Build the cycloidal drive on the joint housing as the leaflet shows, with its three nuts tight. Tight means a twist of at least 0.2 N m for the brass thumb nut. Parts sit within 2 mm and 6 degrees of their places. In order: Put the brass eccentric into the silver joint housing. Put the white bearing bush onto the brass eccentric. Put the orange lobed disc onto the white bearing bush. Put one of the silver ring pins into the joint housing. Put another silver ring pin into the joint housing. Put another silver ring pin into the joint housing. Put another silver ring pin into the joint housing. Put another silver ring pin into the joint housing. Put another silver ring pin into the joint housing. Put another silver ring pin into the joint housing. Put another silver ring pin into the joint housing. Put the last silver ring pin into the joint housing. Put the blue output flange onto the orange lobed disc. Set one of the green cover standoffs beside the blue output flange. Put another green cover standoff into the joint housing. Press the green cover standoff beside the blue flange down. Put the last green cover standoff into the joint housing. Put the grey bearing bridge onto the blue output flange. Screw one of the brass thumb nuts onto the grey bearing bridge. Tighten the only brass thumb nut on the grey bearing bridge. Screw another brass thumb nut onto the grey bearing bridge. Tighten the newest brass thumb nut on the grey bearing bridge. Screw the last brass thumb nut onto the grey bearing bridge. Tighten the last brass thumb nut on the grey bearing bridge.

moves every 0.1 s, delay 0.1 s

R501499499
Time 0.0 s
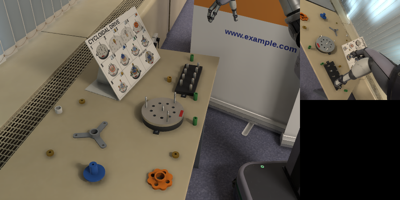C538 R575634549500600500400500495081t513490603i518589604m503590605r489590602e638606614

hold
Ri501500500r500491501
R500500499m501500500r500464495
Ri502500500m502500500r502446473
Rr502455456
Rr502478459
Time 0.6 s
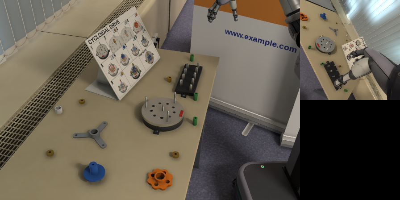C538 R575634549500600500400500495081t513490603i519589604m505590605r491538580e638606614

Rr501496477
hold
Rr500500497
B503502496
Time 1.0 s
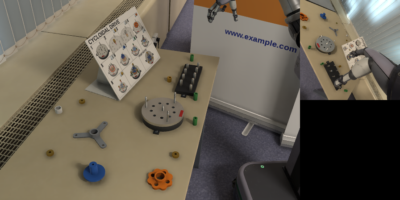C538 R575634549500600500400500495081t513489603i520589604m505589605r492534557e638606614

B512508487
B524516474
B535523463
B543528454
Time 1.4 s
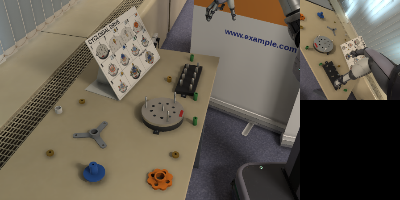C538 R570633551500600500400500500081t513489603i520589604m505589605r491534555e634605610

B548531448
B550531445
B549531446
B545528451
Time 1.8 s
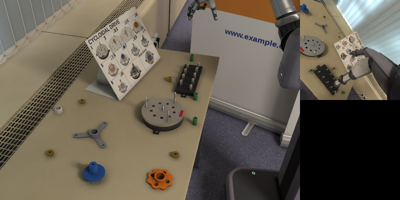C538 R549634556500600500402500518081t513489603i520589604m505589605r491534555e626606604

B538524459
R502499499 B529518469
B517512481
hold
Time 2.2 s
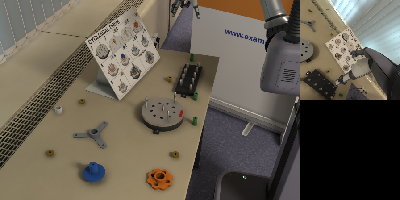C538 R538634561500600500404501527081t513489603i520589604m505589605r491534555e620606601

hold
hold
hold
hold
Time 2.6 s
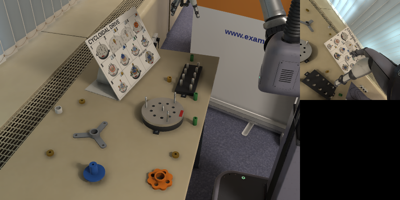C538 R540634561500600500404500527081t513489603i520589604m505589605r491534555e620606601

hold
hold
hold
hold
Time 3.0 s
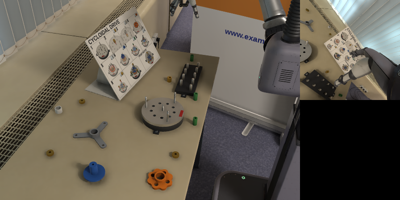C538 R539634561500600500404500527081t513489603i520589604m505589605r491534555e620606601

hold
R498508501500505500500
R497519503500511500500
R496532506500518500500
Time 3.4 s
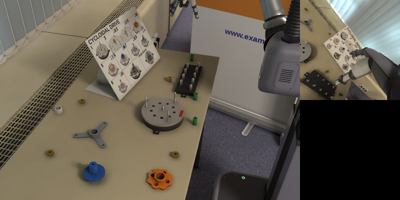C538 R539637562500600500406500533081t513489603i520589604m505589605r491534555e619606601

R494541508500523500500t500504501i500494501m500496500
R493550510501528500500t500512501i500485501m500488500
R491557511501532500500t500511501m500488500
R491561513501535500500t500513500i500489500m500488500
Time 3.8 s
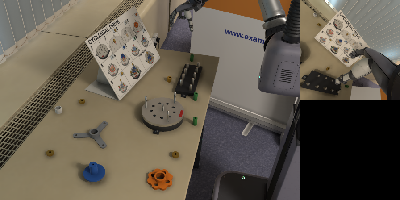C538 R536654565500600500421500561067t513499605i520576606m505580605r491534555e615605598

R491563513500536500500t500511500i500489500m500488500
R491563513500536500500t500512500i500490500m500488500
R491563514500537500500t500506500i500496500m500493500
R491563514501537500500t500505500i500497500m500495500
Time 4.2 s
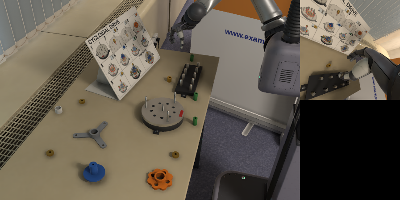C538 R533676571501600499456501590043t513511605i520566605m505567605r491534555e602607591

R491563513501536501500t500504500m500497500
R491561513501535501500t500506499i500495499m500496499
R492558513500533501500t500502500i500499500m500499500
R493552511500530500500t500508499i500495499m500495499r500500499
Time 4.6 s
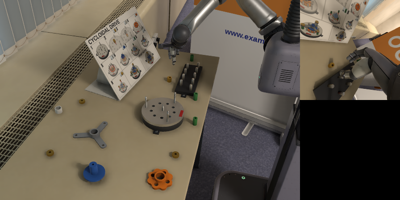C538 R530699576500600500499500600035t513516604i520563605m505564605r491534555e587618585

R494544509500525500500t500499500i500501500m500501500r501500500
R496534507500520500500m500501500r501500500
R498525505500515501500r500500501
R499514502
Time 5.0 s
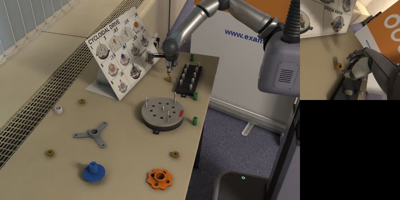C538 R528713579501600500526500597036t513516604i520563605m505564605r492534555e579629583

hold
R500500500501501500500
hold
hold
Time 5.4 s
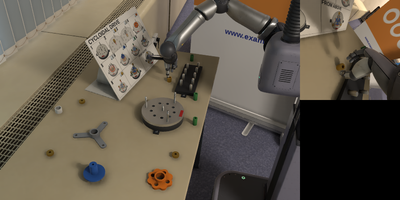C538 R527714579500600500529500596036t513515604i520564605m505564605r492534556e578630582

R502507500
R503514500t500504500i500497500m500496500
R503519500t500503500i500499500m500499500r500500499
R502518500t500508499i500497500m500497499r500500497
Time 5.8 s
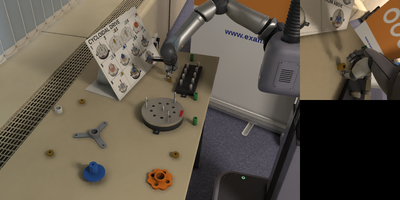C538 R528719580500600500529500596032t513517604i520562605m505562605r492534555e577632582

R501513499t500500501i500501500m500500501r500500499
R500507499t500504500i500498500m500498500
Rt500499501r500500502
Rt500503499r500500501
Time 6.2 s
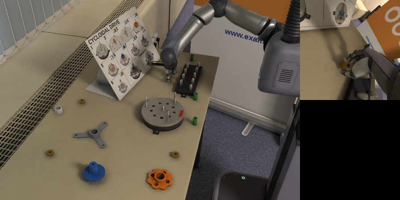C538 R528722580500600500529500596028t513520604i520560605m505561605r492534555e576634582

Rt500499500m500499500
Rt500504499i500499500m500499500
R501499499t500501500i500498500m500497500
Rt500503500i500496500m500496500
Rm500496500
Rt500503500i500496500m500496500
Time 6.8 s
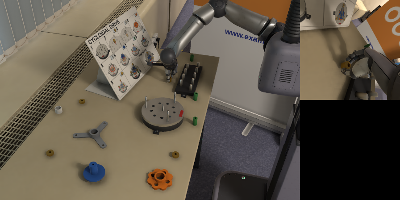C538 R528722580500600500529500596021t513523604i520556605m505556605r492534555e576634582

Rt500503500i500496500m500496500
Rm500496500
Rt500499500i500501500m501500500
Rt500503499i500499499m500499499
Rt500508498i500497499m500498499r500500497
Rt500506499i500498500m500498499
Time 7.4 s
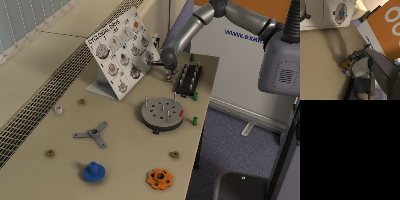C538 R528722580500600500529500596018t513524604i520555605m505554605r492534555e576634582

Rt500504499
R501494499r500500498
R501483499i499498499r500500498
R500469499t501505499i499497499m500497499r500500498
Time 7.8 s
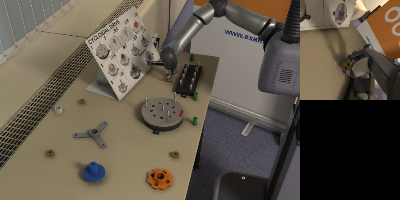C538 R528720580500600500529500596017t513525604i520555605m506554605r492534552e577633582

R500457499r500501498
R501450499
R501449499
R501454499r500501499
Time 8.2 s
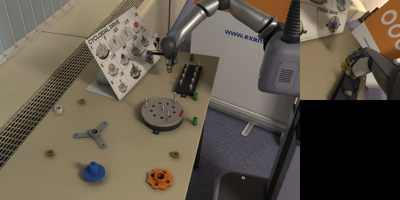C538 R528704580500600500529500596017t513525604i520555605m506554605r492535550e582624584

R501463499t500506498i500496499
R501475499t500507498m499497499r500501499
R501487499m499496499r500500498
R500495499r500500498
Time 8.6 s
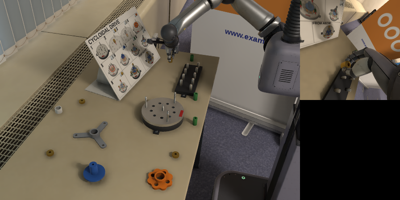C538 R528694580500600500529500596016t513525604i520554605m505554605r492536549e585620584

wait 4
R501499499
hold
R501498498
hold
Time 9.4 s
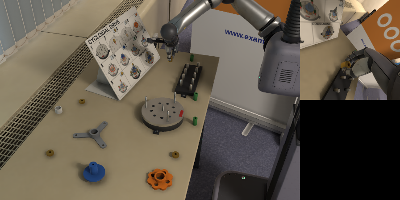C538 R528694579500600500529500596016t513525604i520554605m505553605r492536547e585620584

hold
R501499499
hold
B500500501
B500500509
B500500525
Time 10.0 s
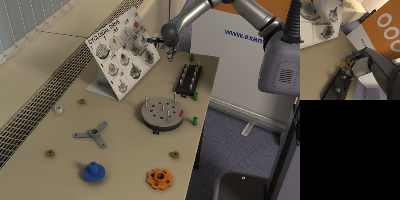C538 R528694578500600500528500596016t513525604i520554605m505553605r492536547e584620583

B500500542
B500500554
B500501562
B500501565
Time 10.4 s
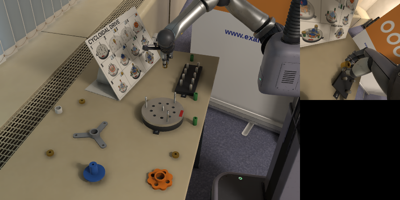C538 R519694560500600500513500599016t513525604i520554605m505553605r492536547e574620573

B499501561
B499500552
B500500540
R501499500499500500500 B500500523
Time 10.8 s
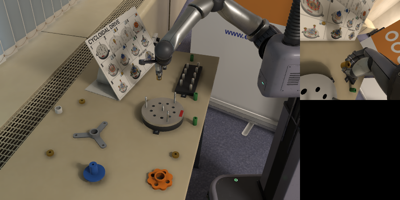C538 R514694538500600501497499600016t513525604i520554605m505553605r492536547e566620561

hold
R501499500
hold
hold
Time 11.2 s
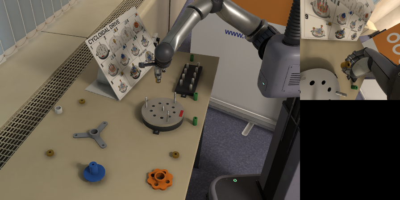C538 R513694537500600500496500600016t513525604i520554605m505553605r492536547e565620560

hold
R501499497500495500500
R502500496500490500500
R503500493500483500500
R503500492500478500500
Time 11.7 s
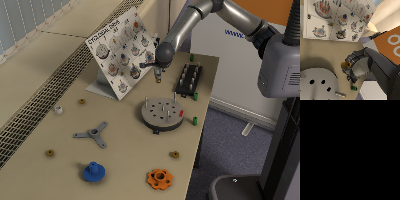C538 R514694536501600500488500599016t513525604i520554605m505553605r492536547e566619561

R503501489500473500500
R503501488500469501500
R503501487500466501500i499495499m501497499r500501500
R503501487500465500500
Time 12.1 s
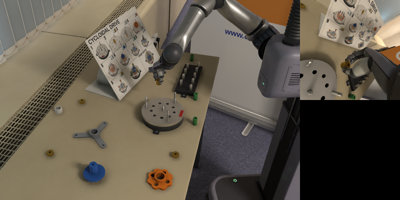C538 R514694533500600500455500589016t513525604i520554605m505553605r492536547e568616564

R504501487500465500500
R504502487500465500500
R504501487500465500500
R503501487500466500500
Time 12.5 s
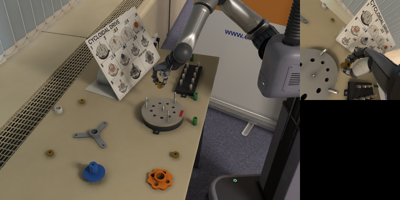C538 R515695528500600500421500562016t513525604i520554605m506553605r492537547e571615570

R503501487500466500500
R503502487500465500500
R503502487499465500500
R503501487499465500500
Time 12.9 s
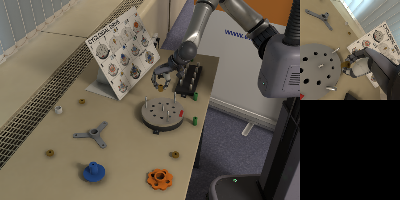C538 R516696524500600500403500523016t513525604i520554605m506553605r492537547e573616577

R504501487499465500500
R503501487500465501500
R503502487500465501500
R503502487500466500500
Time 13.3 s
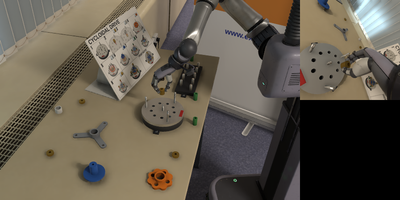C538 R517697519500600500402500479016t513525604i520554605m506553605r492537547e574619583

R503503487500467500500
R503503488500468500500
R502504489500471500500
R502505491500476500500t502507499
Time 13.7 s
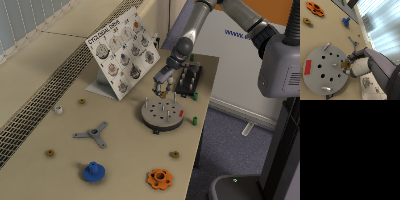C538 R518698515500600500418500442016t513525604i520554605m506553605r492537547e573622586

R502508493500481501500
R502510495499486501500
R502508496
R501503498500497500500
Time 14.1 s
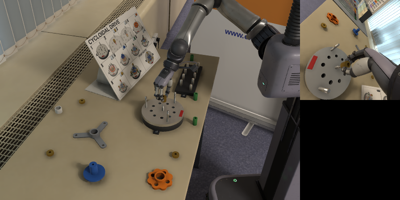C538 R518702513500600499434499425016t514525604i520554605m506553605r492537547e571627587

hold
R501499499
hold
R501500499
R500502499500499500500
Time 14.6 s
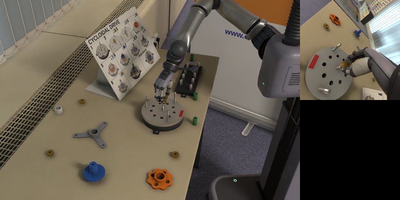C538 R518702513500600500434500424016t514525605i520554605m506553605r492537547e571628587

R499505499500497500500t500507498
R499507499
R500508499
R501508499
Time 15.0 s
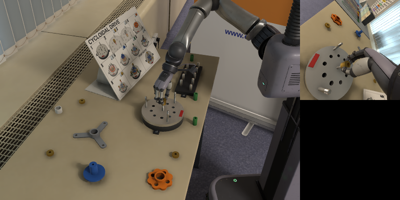C538 R518704513500600500436500423016t514525604i520554605m506553605r492537547e570629587

R502508499
R502507499
R501505499
R501504499
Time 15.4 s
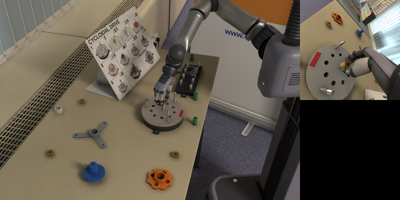C538 R518707513500600500436500423016t514525604i520554605m506553605r492537547e569630587

R501503499
R501502499
hold
hold
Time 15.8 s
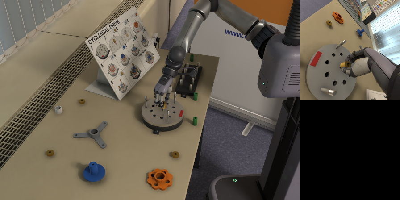C538 R518708513500600500436500423016t514525604i520554605m506553605r492537547e569630587

hold
R501503499
R501508499
R501511499
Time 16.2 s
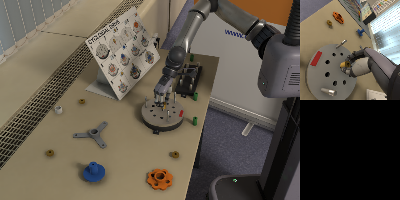C538 R518709513500600500436500423016t514525604i520554605m506553605r492537547e568631586

R501511499
R501508499
hold
hold
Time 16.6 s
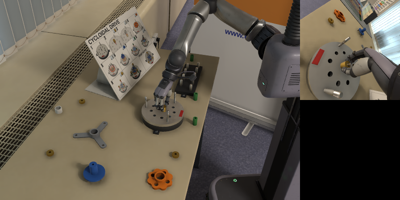C538 R518713513500600500436500423016t513525604i520554605m506553605r492537547e568632585

hold
Rt500504499i499498499m500499499
R501497499t500499500i500499500m500499500
R501488499t500498500i500502500m500502500
R501476499t500497500i500503500m500503500
R501465499501500500500t500497500i500504500m500504500
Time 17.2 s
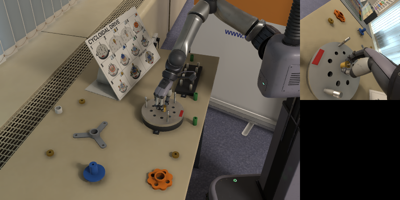C538 R518710513500600500436500423019t513523604i520555605m506554605r492537547e569631586

R501459499t500499500i500502500m500502500r500499501
R501462499t500491500i500509500m500510500r500499504
R500468499t500490500i500510500m500511500
R500481499r500499505
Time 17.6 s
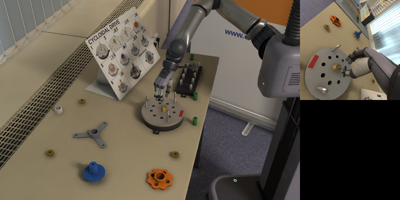C538 R518696513500600500436500423035t513516605i520563605m506563605r492536550e572627589

R500491499r500499504
Rr500499504
Rr500499503
hold
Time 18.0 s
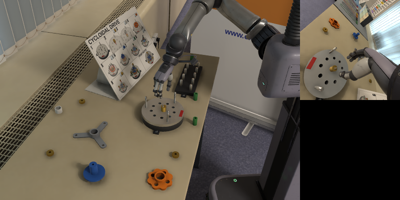C538 R518694513500600500436500423044t513511604i520567605m506568605r492534555e573627589

B501500501
B507501506
B518504517
B532508528
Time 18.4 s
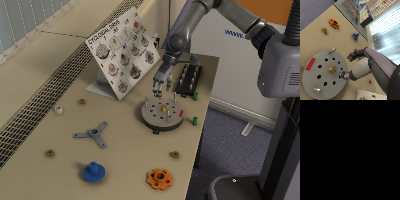C538 R516693509499600500438500421044t513511604i520567605m506568605r492534555e567627586

R496502497500500499500 B544511538
B552513546
B557514551
B559515553
